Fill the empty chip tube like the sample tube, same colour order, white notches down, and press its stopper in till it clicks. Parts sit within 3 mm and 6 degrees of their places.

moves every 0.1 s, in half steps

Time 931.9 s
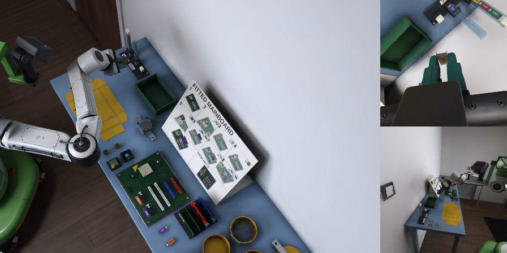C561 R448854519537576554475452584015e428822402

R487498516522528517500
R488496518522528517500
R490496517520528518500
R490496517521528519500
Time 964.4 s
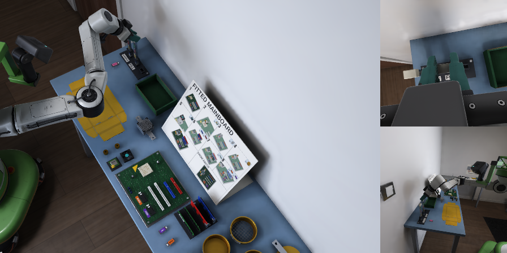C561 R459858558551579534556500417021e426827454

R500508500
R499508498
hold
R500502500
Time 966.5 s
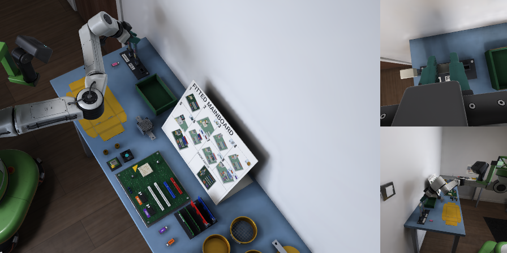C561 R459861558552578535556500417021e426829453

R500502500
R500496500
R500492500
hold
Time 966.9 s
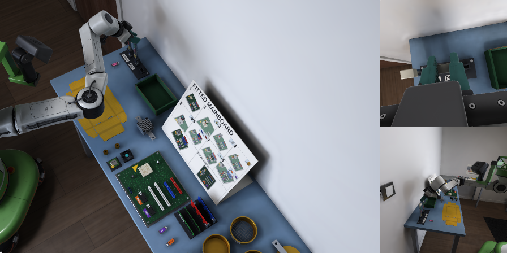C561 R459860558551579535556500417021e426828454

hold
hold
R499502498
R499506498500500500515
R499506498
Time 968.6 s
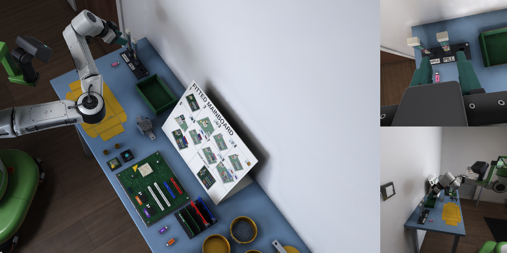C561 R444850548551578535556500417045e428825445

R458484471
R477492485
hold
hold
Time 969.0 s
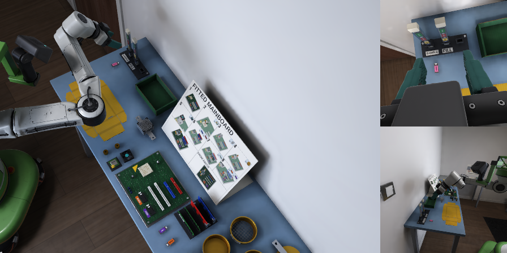C561 R439848544551578535556500417060e429824443

hold
hold
hold
hold
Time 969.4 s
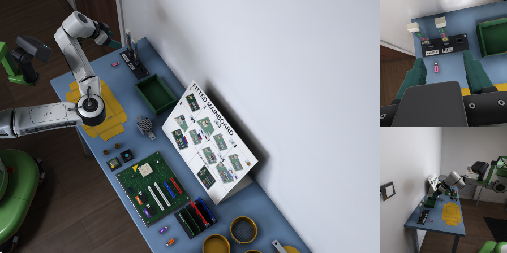C561 R439848544551579535556500417060e429824444

hold
hold
hold
hold
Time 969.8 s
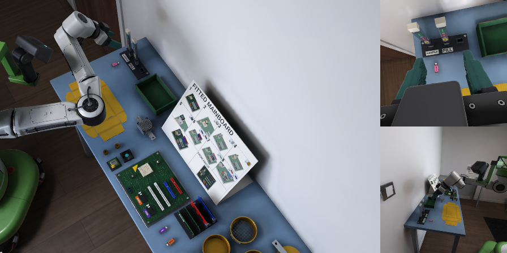C561 R439848544551579535556500417060e429824444

done
